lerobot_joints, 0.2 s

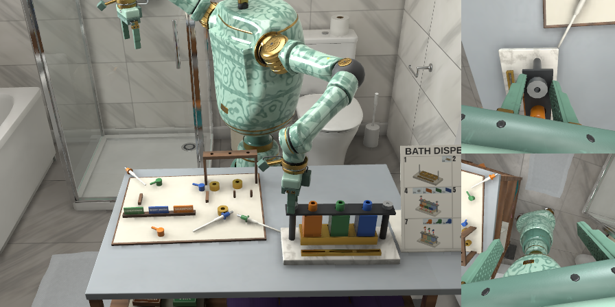R joints 135 27 -102 90 -96 119 -159, 443 -118 419, -1 0 -100, 0 -100 0, 110. L joints 60 103 -73 85 -105 86 -87, 280 664 145, 0 -1 -100, -69 -73 0, 35. Torso joints 361. Base. Camera 945 1614 1032, -38 -76 -53, -88 47 -3
{"right_j1.pos": 134.7, "right_j2.pos": 26.8, "right_j3.pos": -102.1, "right_j4.pos": 90.3, "right_j5.pos": -95.8, "right_j6.pos": 119.1, "right_j7.pos": -158.7, "right_grip.pos": 100, "left_j1.pos": 60.2, "left_j2.pos": 103.4, "left_j3.pos": -73.1, "left_j4.pos": 85.4, "left_j5.pos": -105.0, "left_j6.pos": 86.3, "left_j7.pos": -86.9, "left_grip.pos": 32, "t1.pos": 360.9, "forward.pos": 0.0, "left.pos": 0.0, "turn_left.pos": 0.0}

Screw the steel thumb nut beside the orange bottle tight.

{"right_j1.pos": 134.7, "right_j2.pos": 26.8, "right_j3.pos": -102.1, "right_j4.pos": 90.3, "right_j5.pos": -95.8, "right_j6.pos": 119.1, "right_j7.pos": -158.7, "right_grip.pos": 100, "left_j1.pos": 59.8, "left_j2.pos": 103.4, "left_j3.pos": -72.8, "left_j4.pos": 85.3, "left_j5.pos": -105.2, "left_j6.pos": 86.7, "left_j7.pos": -56.6, "left_grip.pos": 32, "t1.pos": 360.9, "forward.pos": 0.0, "left.pos": 0.0, "turn_left.pos": 0.0}
